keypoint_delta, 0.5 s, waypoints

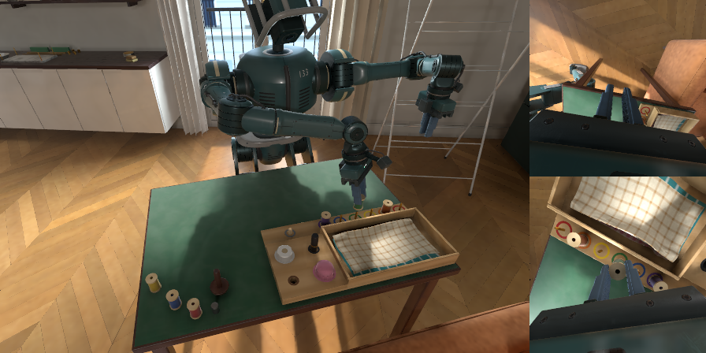R 259 568 639, 21 97 -15, -58 0 -82, 25. L 516 482 857, 1 100 -1, 23 -1 -97, 16. Base. Camera 666, -2 61 80, 100 3 0

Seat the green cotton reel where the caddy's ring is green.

R499509500498500496503500504 L500500500 B500500500
